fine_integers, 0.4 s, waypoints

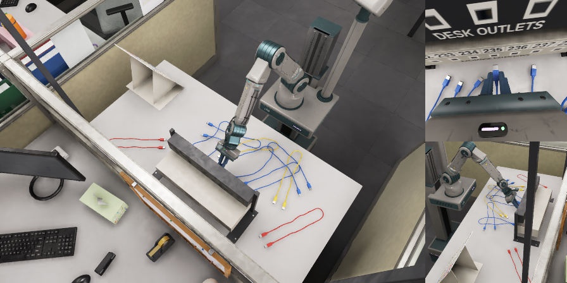R 628 -38 92, 53 0 -85, -2 -100 -1, 13. Base. Camera 1088 348 1431, -35 -33 -88, -63 77 -4
62765,-3800,9158,-30178,303,-8605,1274,0,0,0

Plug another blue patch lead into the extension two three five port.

64415,-3665,9472,-30257,147,-8447,0,-2,0,2
